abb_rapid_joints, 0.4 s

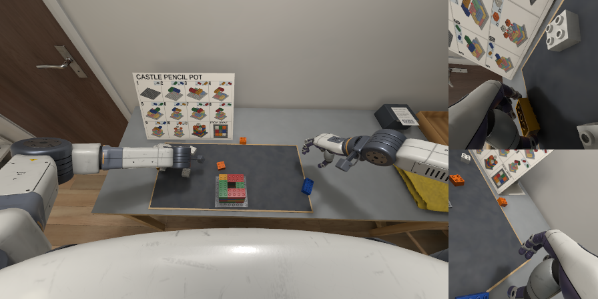R joints 77 86 -108 120 60 -28 18, 426 -337 142, 0 0 -100, 87 49 0, 55, tips 14 12 125, 24 81 126, 6 82 125, -10 40 66, -22 39 59. L joints 59 35 -105 98 20 -98 84, 478 270 28, -17 58 -80, -96 -28 0, 43, tips 15 -15 124, 15 -101 125, 6 -44 74, -10 -40 66, -21 -39 60. Torso joints 761. Base. Head -1 58. Camera 119 -1 698, 53 -1 -85, -2 -100 0
T_ROB_R: MoveAbsJ [76.6,86.1,-108.2,120.3,60.1,-27.7,17.8], vmax, fine, tool0;
T_ROB_R: g_MoveTo 54.6;
T_ROB_R: Set_thumb [14.4,11.8,124.8];
T_ROB_R: Set_index [23.6,81.3,125.6];
T_ROB_R: Set_middle [6.4,81.5,125.4];
T_ROB_R: Set_ring [-9.7,39.8,65.6];
T_ROB_R: Set_little [-21.7,39.1,59.4];
T_ROB_L: MoveAbsJ [58.9,35.2,-105.1,97.7,20.0,-98.4,84.0], vmax, fine, tool0;
T_ROB_L: g_MoveTo 42.7;
T_ROB_L: Set_thumb [15.2,-14.6,124.2];
T_ROB_L: Set_index [15.3,-101.0,125.3];
T_ROB_L: Set_middle [6.4,-43.5,74.4];
T_ROB_L: Set_ring [-9.6,-40.2,66.3];
T_ROB_L: Set_little [-21.2,-39.1,59.8];
Set_torso [760.5];
Set_base [0.0,0.0,0.0];
Set_head [-1.2,57.9];

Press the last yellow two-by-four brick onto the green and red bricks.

T_ROB_R: MoveAbsJ [76.6,86.2,-108.2,120.4,60.0,-27.7,17.8], vmax, fine, tool0;
T_ROB_R: g_MoveTo 54.8;
T_ROB_R: Set_thumb [14.5,11.4,124.8];
T_ROB_R: Set_index [23.7,81.7,125.6];
T_ROB_R: Set_middle [5.7,81.4,125.5];
T_ROB_R: Set_little [-21.6,39.1,59.5];
T_ROB_L: MoveAbsJ [59.5,37.1,-104.2,100.6,19.9,-98.1,84.6], vmax, fine, tool0;
T_ROB_L: g_MoveTo 36.5;
T_ROB_L: Set_thumb [15.2,-16.9,124.2];
T_ROB_L: Set_index [15.0,-97.6,125.5];
T_ROB_L: Set_middle [5.4,-43.5,74.3];
T_ROB_L: Set_ring [-10.5,-40.2,66.2];
T_ROB_L: Set_little [-21.2,-39.1,58.8];
